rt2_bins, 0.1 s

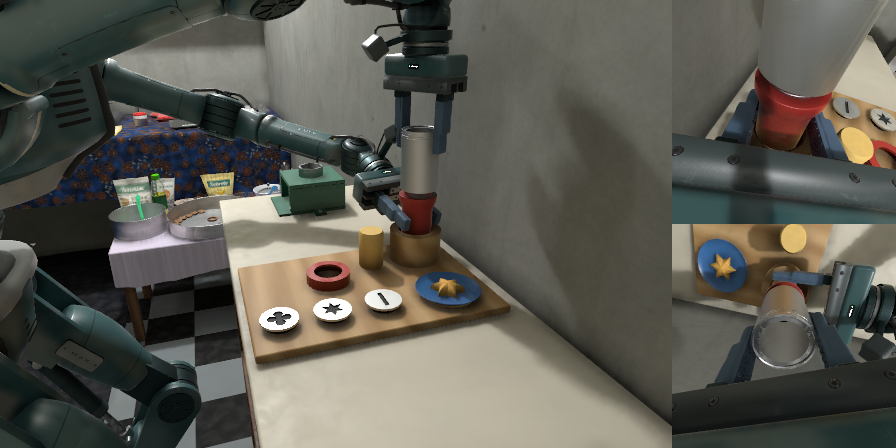R 587 -113 201, -1 0 -100, -42 91 0, 56. L 587 -119 81, 13 -96 -26, -99 -14 1, 47. Base. Camera 265 -712 352, 28 88 -39, 95 -31 -3

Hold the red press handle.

0 128 128 127 128 128 128 140 128 128 128 128 128 128 165 128 128 128
